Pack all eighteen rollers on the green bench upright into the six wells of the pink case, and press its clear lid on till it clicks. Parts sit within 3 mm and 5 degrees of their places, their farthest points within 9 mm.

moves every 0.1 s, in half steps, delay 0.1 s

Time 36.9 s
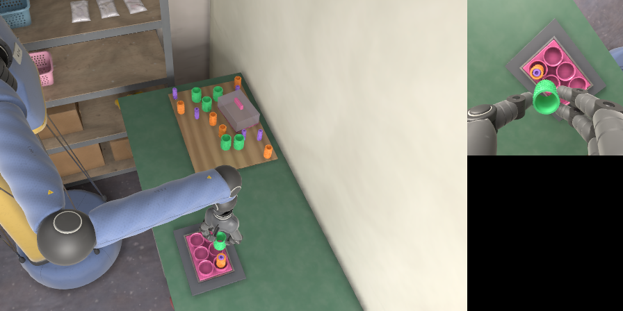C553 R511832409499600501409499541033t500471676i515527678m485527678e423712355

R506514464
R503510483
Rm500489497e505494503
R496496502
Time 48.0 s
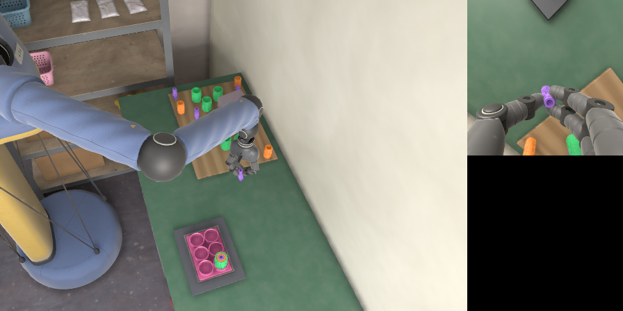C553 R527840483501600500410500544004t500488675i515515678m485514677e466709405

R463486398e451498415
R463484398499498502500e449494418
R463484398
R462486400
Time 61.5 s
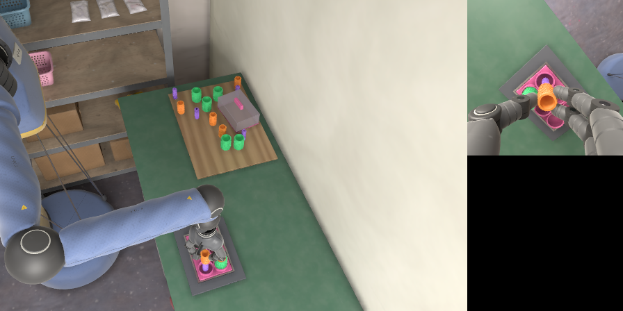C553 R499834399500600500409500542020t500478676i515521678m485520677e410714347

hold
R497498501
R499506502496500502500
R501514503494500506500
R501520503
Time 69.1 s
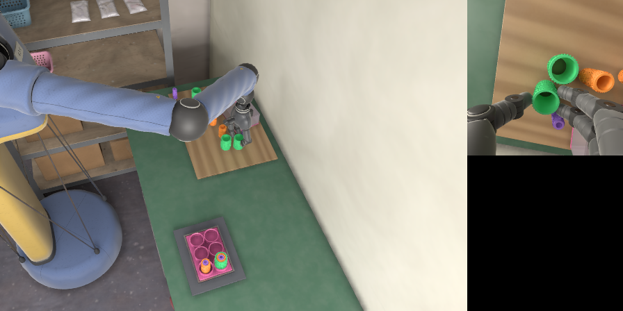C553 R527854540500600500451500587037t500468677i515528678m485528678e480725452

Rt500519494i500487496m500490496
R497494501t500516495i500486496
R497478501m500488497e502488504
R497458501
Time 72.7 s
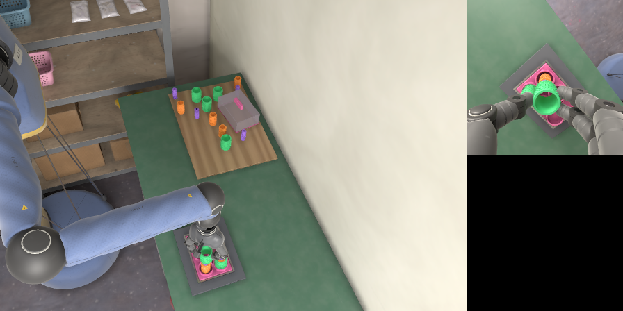C553 R499834399500600500409500541033t500472676i515527678m485527678e410715347

Rm500489497
hold
hold
R497504501499500502500
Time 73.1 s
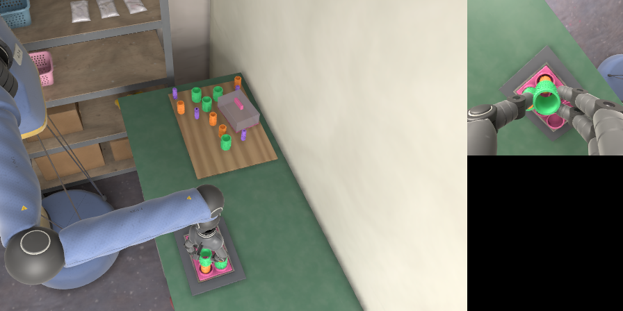C553 R499834399500600500409500541033t500472676i515527678m485527678e410715347

R499514502498500503500
R501522503
R499524502
R496530502
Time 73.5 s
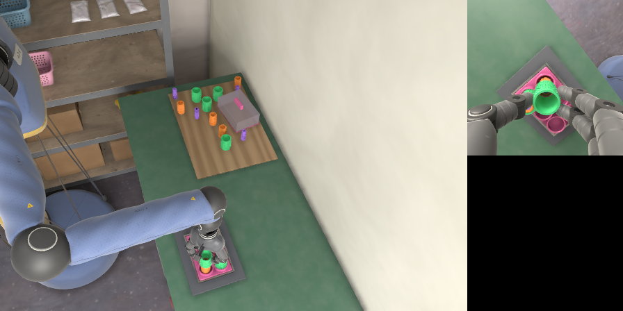C553 R499839399498600499409499541033t500472676i515527678m485527678e413715349

R495536501
R496538502e518500509
R497536501t500516495i500485496m500488496e517498510
R499528502
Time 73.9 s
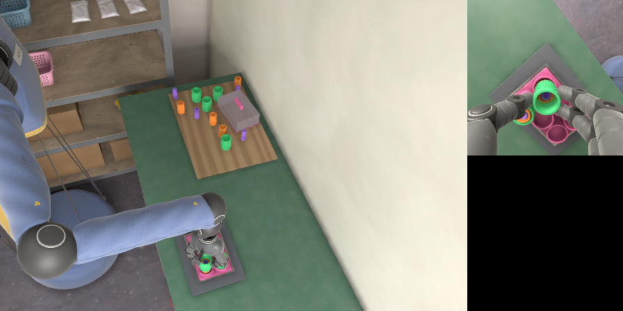C553 R499848399498600499409499541033t500472676i515527678m485527678e416715351

R496522502t500515495i500486496
R495514501
R497508501
hold
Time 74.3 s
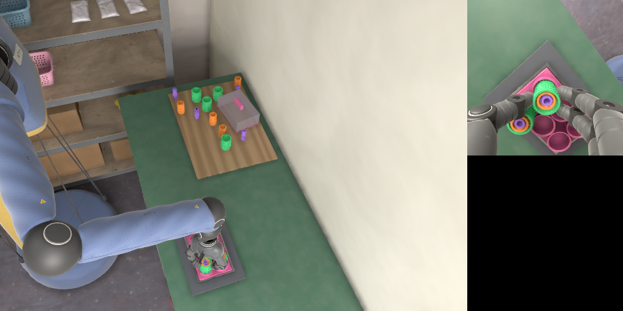C553 R499852399498600499409499541033t500472676i515527678m485527677e417715351

hold
hold
R497498501500498500500t500508498i500493498m500494498
R497498501500496500500t500499500i500499500m500499500
Rt500498500i500501500m500501500
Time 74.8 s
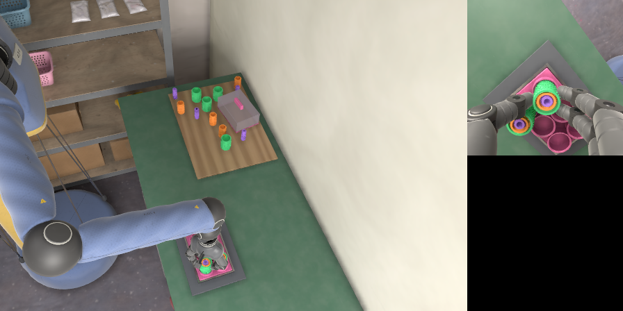C553 R499852399498600499408499540034t500471676i515528678m485528677e418715351

R496498502500502500500t500498500i500503500m500503500
Rt500497500i500504500m500504500
R497494501500498500500t500495500i500507500m500507500
R497478501t500495500i500505500m500504500
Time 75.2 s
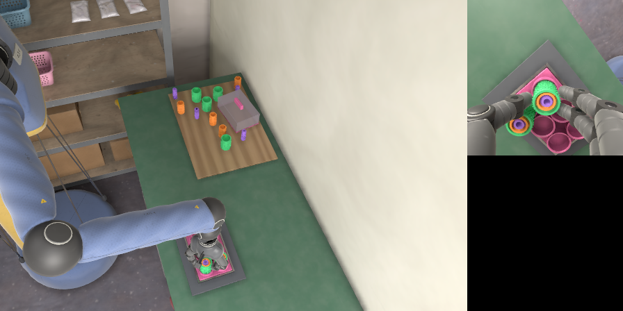C553 R499852399498600499409499540041t500468677i515531678m485531678e418715351

R496460502501500498500
R500446516502500497500m500501500
R505442538
R513458568500496500500
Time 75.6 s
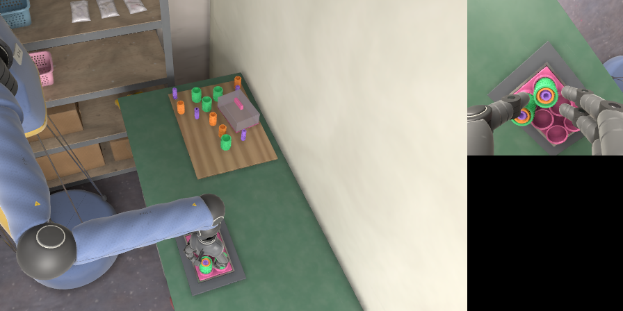C553 R499844402500600500408500540049t500463677i515535678m485535678e415714350

R519480593500492500500
R521492604500492500500
R521496604500494500500
R521496604500494500500
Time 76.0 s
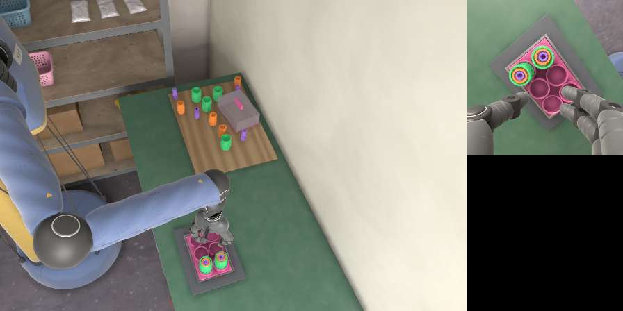C553 R504840422500600500406500535049t500463677i515535678m485535678e429713359

R518496602500492500500
R518496602500492500500
R520496603500494500500
R520498603500494500500e565496570
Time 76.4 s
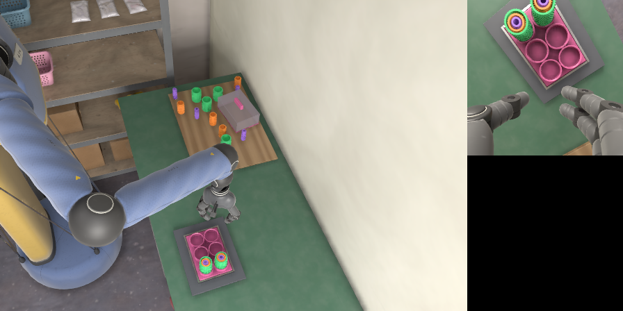C553 R509840444500600500405500530049t500463677i515535678m485535678e444712373

R520498603501492498500e562492572
R520496603501492498500
R520496603500494500500
R520496603500494500500
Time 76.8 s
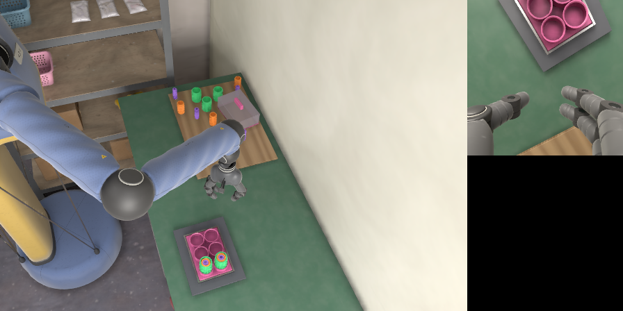C553 R514840467500600499403500525049t500463677i515535678m485535678e457711390

R520496603501494498500
R520498603501494498500e548504580
R518498602502492501500e546500586
R520496603500492500500
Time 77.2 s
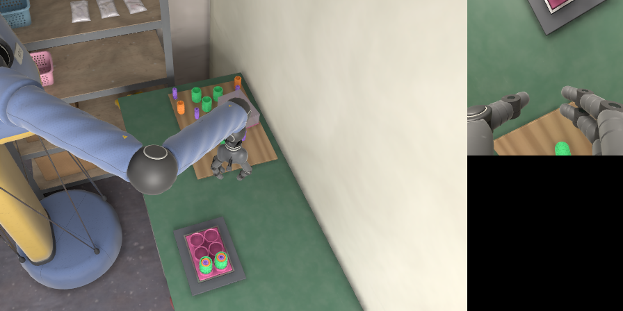C553 R519841490500600500402500520049t500463677i515535678m485535678e468711408

R520496603501494498500
R520498603501494498500
R521496601501494498500
R520496603501492498500e531502596
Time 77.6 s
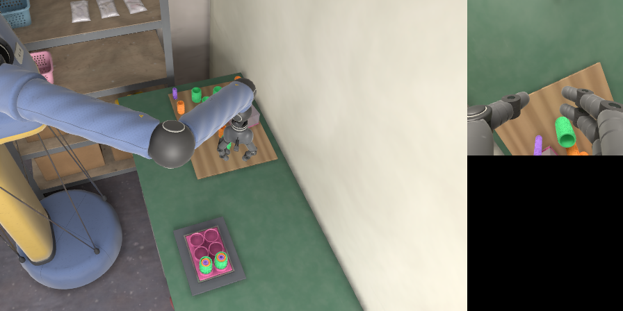C553 R524841512500600500401500515049t500463677i515535678m485535678e476712428

R520496603500492500500
R520496603500492500500
R518500597501492498500
R517504585501494498500
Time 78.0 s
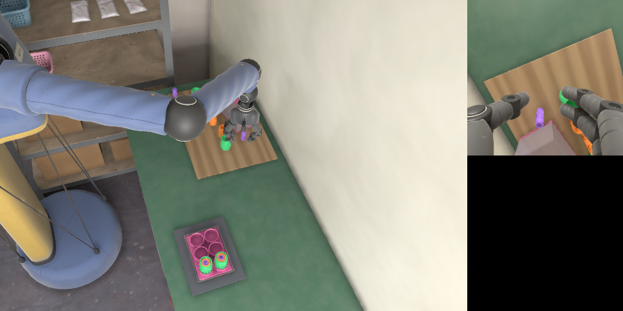C553 R529841535499600500400499509049t500463677i515535678m485535678e481713450

R512508570501496498500
R508514552
R504518533
R500512516
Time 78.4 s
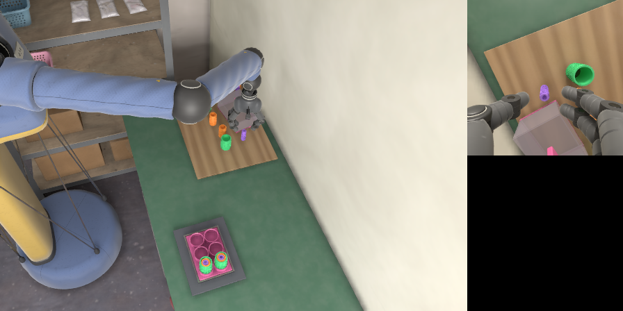C553 R532844549499600500400499506049t500463677i515535678m485535678e482716463

hold
R497496501
hold
R496500502t500504500i500495499m500496500
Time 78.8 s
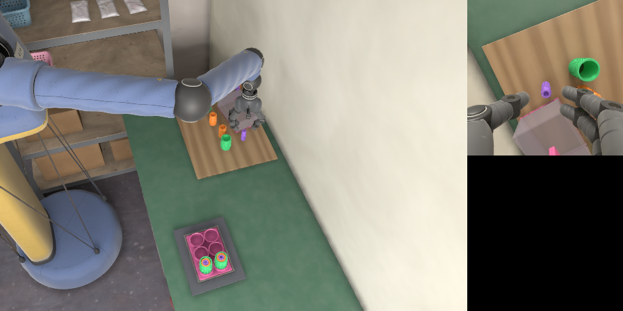C553 R533845550500600500400500506049t500463677i515535678m485535678e482717463

R497510501t500511500i500489499m500490500
R499524502t500506499i500495499m500496500
R499530502t500502500i500498500m500499500
R497530501t500502500i500499500m500499500
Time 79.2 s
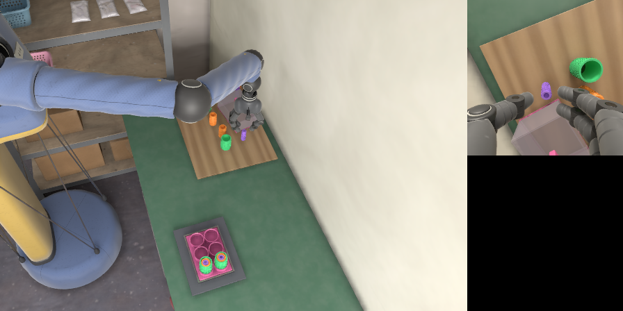C553 R533849550500600500400500506035t500471676i515528677m485529678e482720465

R496522500t500511497i500492498m500492498
R495512501t500502500i500498500m500497500e500506512
R496502502t500503500i500498500m500498500e502504513
Rt500508498i500494499m500493499
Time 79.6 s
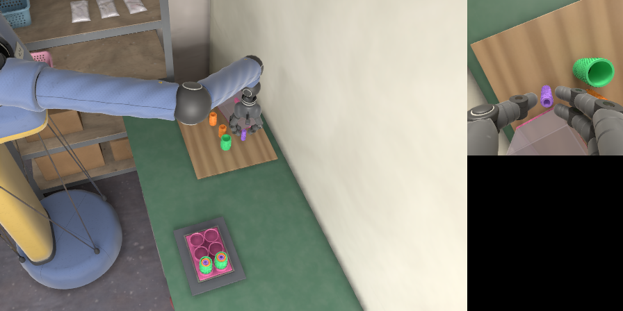C553 R533854550500600500400500506026t500476675i515525677m485525677e482721466

Rt500501500i500500501m500499500
Rt500496501m500501501
Rt500499502i500499501m500499501
Ri500496500m500497501
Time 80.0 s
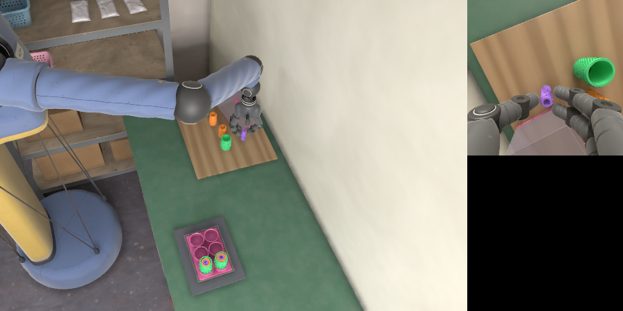C553 R533854550500600500400500506024t500477676i515524678m485524678e482722466

Rm500496500
Rt500504500i500496500m500495500
Rt500504500i500496500m500495500
Rt500504500i500496500m500495500
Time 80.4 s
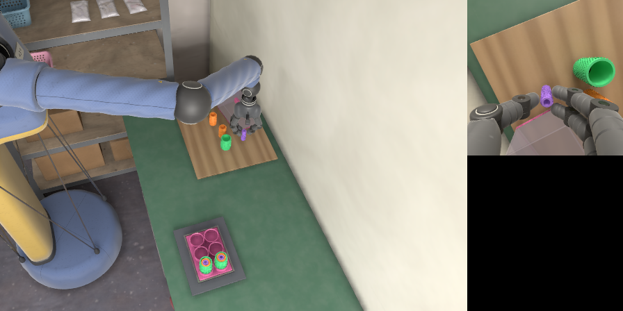C553 R533854550500600500400500506015t500481676i515519678m485519678e482722466

Rt500504500i500496500m500495500
Rt500504500i500496500m500495500
Rt500501500i500500501m500499500
Rt500507497i500495498m500495498
